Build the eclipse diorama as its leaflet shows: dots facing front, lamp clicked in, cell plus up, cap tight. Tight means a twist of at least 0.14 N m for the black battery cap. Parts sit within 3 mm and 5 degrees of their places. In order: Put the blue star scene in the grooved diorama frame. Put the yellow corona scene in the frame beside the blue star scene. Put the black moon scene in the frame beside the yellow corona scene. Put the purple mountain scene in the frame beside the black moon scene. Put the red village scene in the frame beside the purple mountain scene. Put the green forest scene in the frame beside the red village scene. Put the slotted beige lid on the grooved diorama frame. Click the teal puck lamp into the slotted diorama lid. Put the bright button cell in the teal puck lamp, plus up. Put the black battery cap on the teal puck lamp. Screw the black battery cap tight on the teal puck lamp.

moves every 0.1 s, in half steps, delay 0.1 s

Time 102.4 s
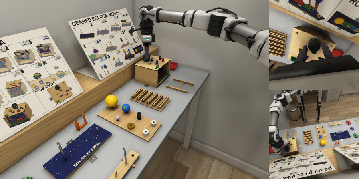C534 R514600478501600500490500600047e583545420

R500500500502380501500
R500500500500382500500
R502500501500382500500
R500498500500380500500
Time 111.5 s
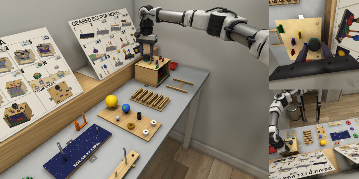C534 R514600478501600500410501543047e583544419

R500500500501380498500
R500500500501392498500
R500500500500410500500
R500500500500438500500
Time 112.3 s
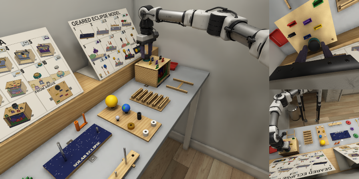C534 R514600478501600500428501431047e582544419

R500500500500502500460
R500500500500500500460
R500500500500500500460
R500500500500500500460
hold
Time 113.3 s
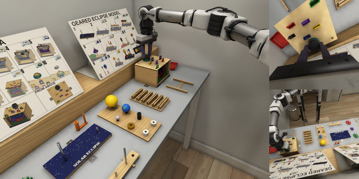C534 R514600478501600500419501441038e582544419

R500500500499612502500
R500500500499618502500
R500500500499620502500
R500500500498620499500
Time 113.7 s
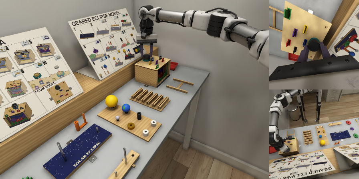C534 R514600478501600500400501509038e583545420

R500500500498620499500
R500500500500620500500
R500500500500618500500
R500500500500618500500
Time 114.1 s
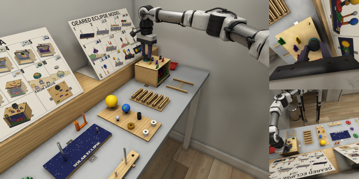C534 R514600478501600500440501580038e582545419

R500500500500620500500
R500500500500620500500
R500500500500620500500
R500500500500618500500e499508502
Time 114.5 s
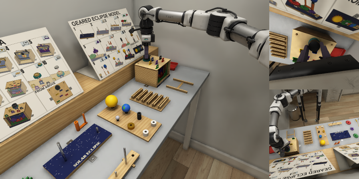C534 R514600478501600500518500598038e582545419

R500500500500618500500
R500500500500620500500
R502500501500620500500
R500500500500620500500
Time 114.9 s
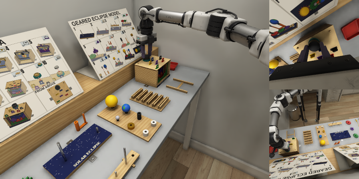C534 R514600478501600500584500554038e582546419

R500500500500620500500
R500500500500620500500
R500500500500618500500
R500500500498618499500
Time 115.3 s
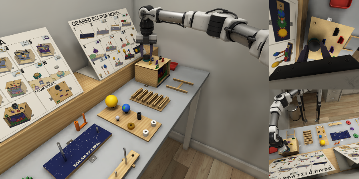C534 R514600478500600500597500474038e583546420

R500500500498620499500
R500500500498620499500
R500500500500620500500
R500500500500620500500
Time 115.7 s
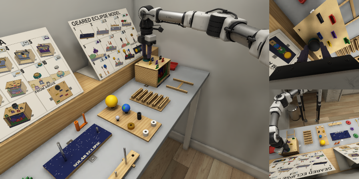C534 R514600478501600500547500412038e582546420

R500500500500610500500
R500500500498592499500
R500500500500562500500
R500500500499530502500
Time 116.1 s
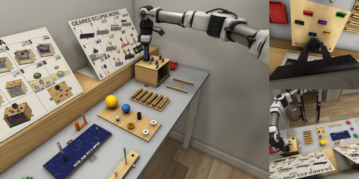C534 R514601478501600500474501404038e582546420

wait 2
R500500500500500500500
R500500500500500500514
R500500500500500500509
hold
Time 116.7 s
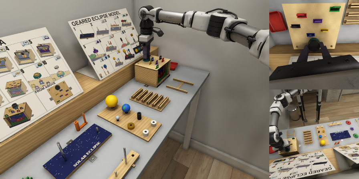C534 R514601478501600500461500408038e583546420

hold
hold
hold
R500500500500496500500
R500500500500474500500
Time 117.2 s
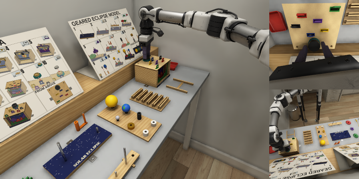C534 R514601478501600500461500408047e583546420

R500500500500446500500
R500500500500416500500
R500500500500396500500
R500500500503388499500
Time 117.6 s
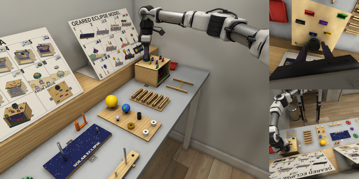C534 R514601478500600500485500401047e583545420

R500500500503386499500
R500500500502384501500
R500500500500384500500
R499500502500384500500
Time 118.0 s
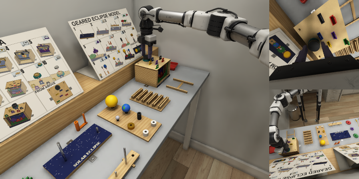C534 R514601478501600500566500425047e583545420

R499498502500384500500
R500498500502386501500
R500500500502386501500
R500500500502384501500
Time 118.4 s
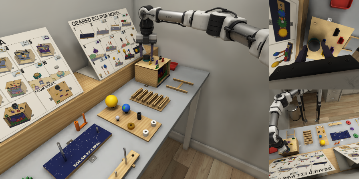C534 R514600478501600500599499486047e582545419

R500500500501384498500
R500500500501386498500
R500500500500388500500
R500500500500402500500
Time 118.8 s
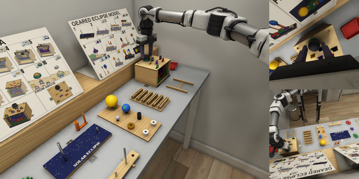C534 R514600478501600500573499568047e582544419

R500500500500424500500
R500500500500456500500
hold
hold
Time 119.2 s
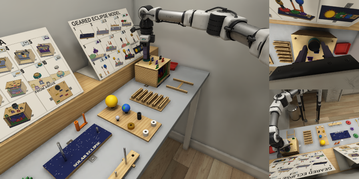C534 R514600478501600500527500596047e582544419

R500500500500500500500
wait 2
R500500500500500500460
R500500500500500500460
R500500500500500500460
hold
R500500500500500500461
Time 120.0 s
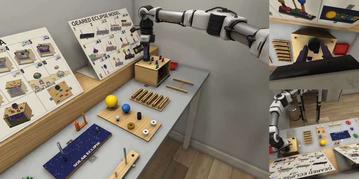C534 R514600478501600500526500597039e582544419

hold
R500500500500514500500
R500500500500538500500
R500500500500566500500
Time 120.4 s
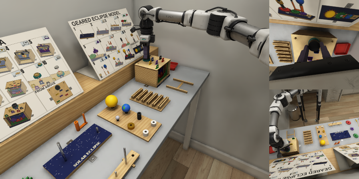C534 R514600478501600500529500596038e582544419

R500500500500590500500
R500500500500604500500
R500500500499610502500
R500500500499610502500e501510503
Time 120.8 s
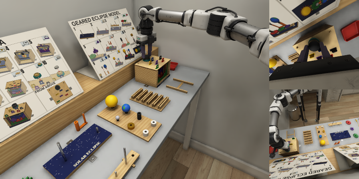C534 R514600478501600500581499558038e582544419

R500500500500610500500
R500500500500610500500
R500500500500610500500
R500500500500602500500
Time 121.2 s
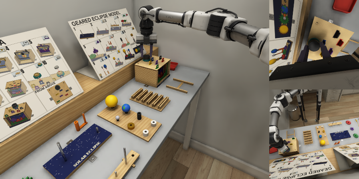C534 R514600478501600500599499486038e582545420

R500500500500590500500
R500502500500574500500
R500504500500556500500
R500508500500544500500
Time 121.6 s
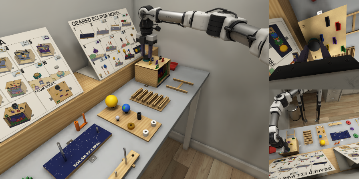C534 R514601478501600500574499433038e582545420

R500510500500540500500
R500514500500540500500
R500516500500540500500
R499518502500540500500
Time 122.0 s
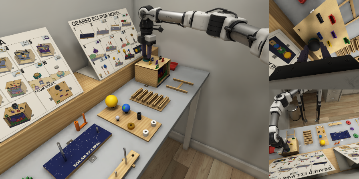C534 R514601478501600500552500415038e582545419

R499520502500540500500
R500520500500540500500
R502522501500540500500
R502522501499540502500
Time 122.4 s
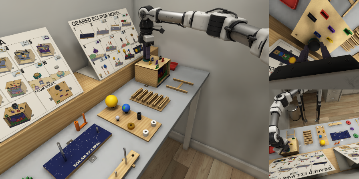C534 R514601478501600501527500404038e582545419

R502522501498540499500
R502524501498540499500
R502524501498540499500
R502526501498542499500
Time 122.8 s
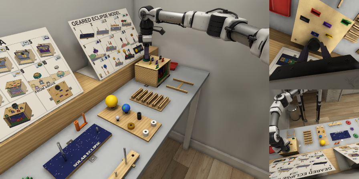C534 R514601478500600501500501400038e582546420

R502528501498542499500
R502528501499542497500
R502526501499540497500
R502526501499532497500
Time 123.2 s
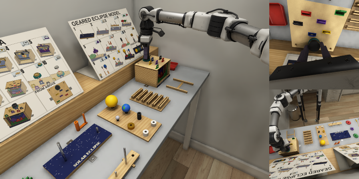C534 R514601478500600501472501404039e583546420

R502524501498518499500
hold
hold
R502512501498502499518
R502504501
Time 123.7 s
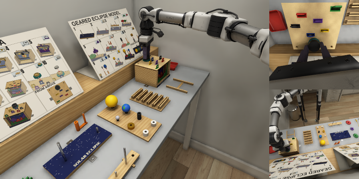C534 R514601478500600501462501408038e583546420

R502500501
R500498500
hold
R498496499
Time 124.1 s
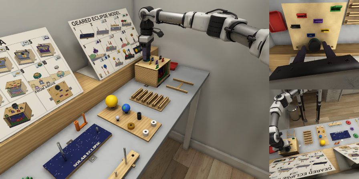C534 R515602478501600500461500408056e583546420

R500482500
R505462498
R522450488
R539450479
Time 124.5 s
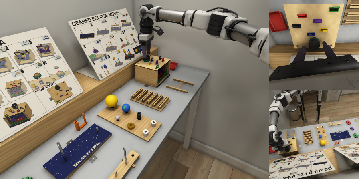C534 R515598478500600500461500408056e583544420

R545462475
R542472476
R537480478500498500500e552434493
R539480479e545390486
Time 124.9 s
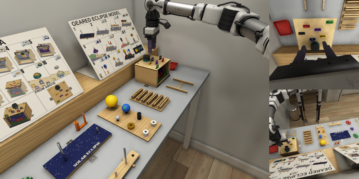C534 R522590474500600500461501408056e594540420

R552478474e550372473
R564482466e557392467
R565488464498502499500e556422469
R552494469e546448473
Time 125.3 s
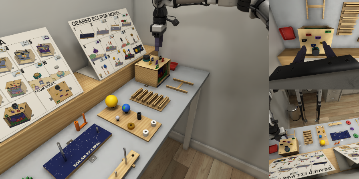C534 R530586469500600501462501408056e605518416

R528498479e526472485
R512500492e509488493
hold
hold
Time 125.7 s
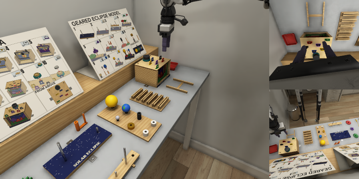C534 R539585463501600500461500408056e611511412

hold
hold
hold
hold
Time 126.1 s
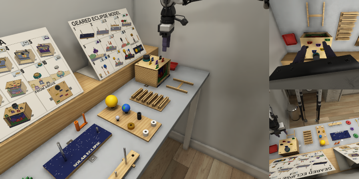C534 R540585464501600500461500408056e611511412

hold
hold
hold
hold
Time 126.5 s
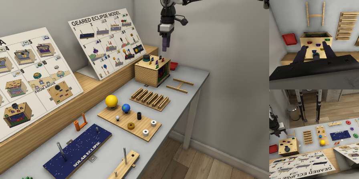C534 R539585464501600500461500408056e611511412

done
